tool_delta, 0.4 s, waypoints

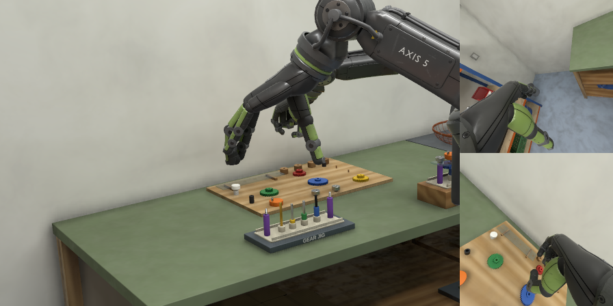R 128 513 1997, -3 100 3, -65 -4 76, 17, tips 17 24 107, 17 69 108, 6 44 74, -10 40 66, -21 39 59. L 49 293 1042, 0 100 0, 94 0 -34, 96, tips 15 12 123, 21 -106 124, 4 -106 125, -13 -107 122, -28 -104 102. Base. Camera 1517, -2 26 96, 100 6 0

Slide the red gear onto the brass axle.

R410556558499499516500t500500500i500500500m500500500r500501499l500500500 L500500500 B500500500
